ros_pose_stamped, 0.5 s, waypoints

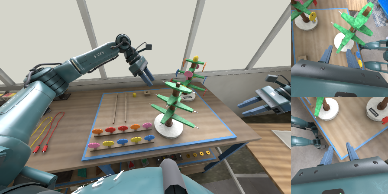R 513 -367 194, 4 58 -82, 100 -7 0, 42. L 539 80 276, -3 -63 -78, -100 5 0, 44. Base. Camera 113 18 529, 75 16 -64, 21 -98 0
right_pose: {position: {x: 0.5128, y: -0.3670, z: 0.1942}, orientation: {x: -0.696, y: -0.651, z: -0.222, w: 0.207}}
right_gripper: {position: 0.0421}
left_pose: {position: {x: 0.5388, y: 0.0799, z: 0.2760}, orientation: {x: 0.652, y: -0.682, z: 0.229, w: 0.240}}
left_gripper: {position: 0.0442}
base: {forward: 0.0000, left: 0.0000, turn_left: 0.000}

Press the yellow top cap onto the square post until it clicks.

right_pose: {position: {x: 0.5129, y: -0.3671, z: 0.1942}, orientation: {x: -0.696, y: -0.651, z: -0.222, w: 0.207}}
left_pose: {position: {x: 0.6280, y: 0.1888, z: 0.1649}, orientation: {x: 0.830, y: -0.478, z: 0.248, w: 0.145}}
base: {forward: 0.0001, left: -0.0001, turn_left: 0.000}
